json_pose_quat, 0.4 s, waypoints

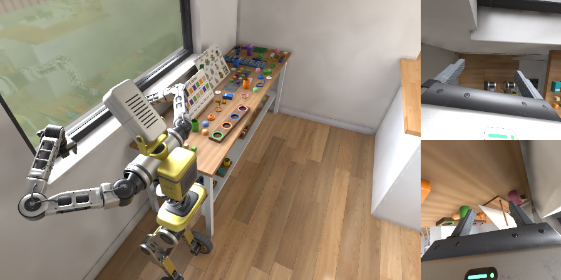R 423 -479 143, -15 -66 -74, 90 -40 17, 76. L 427 199 341, 37 -7 -93, -17 -98 0, 110. Base. Camera -578 643 1196, 35 -66 -66, -89 -46 -2
{"right": {"position": [0.423, -0.479, 0.143], "rotation": [0.259, 0.798, 0.482, -0.252], "gripper": 0.076}, "left": {"position": [0.427, 0.199, 0.341], "rotation": [0.018, 0.977, -0.086, 0.192], "gripper": 0.110}, "base": [0.000, 0.000, 0.000]}

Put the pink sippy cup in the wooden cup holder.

{"right": {"position": [0.431, -0.616, 0.084], "rotation": [0.338, 0.626, 0.624, -0.323]}, "left": {"position": [0.427, 0.199, 0.342]}}
